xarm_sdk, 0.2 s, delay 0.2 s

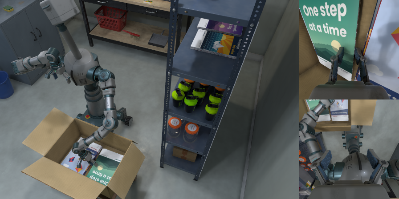R 308 57 1115, 0 0 -100, 0 -100 0, 96. L 526 308 483, -1 50 -87, 3 -87 -50, 34. Base. Camera 1098 1041 2219, -60 -27 -76, -40 92 0
right.set_servo_cartesian([308.5, 56.6, 1115.4, 179.9, 0.1, 0.0])
right.set_gripper_position(850)
left.set_servo_cartesian([526.3, 307.7, 482.5, -150.3, -0.4, 1.6])
left.set_gripper_position(299)
base.move(0.0, 0.0, 0.0)

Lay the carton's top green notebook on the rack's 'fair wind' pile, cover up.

right.set_servo_cartesian([309.0, 56.2, 1115.5, 179.9, 0.1, 0.0])
left.set_servo_cartesian([526.0, 309.4, 485.3, -135.9, -0.3, 1.5])
left.set_gripper_position(311)
base.move(0.0, 0.2, 0.0)
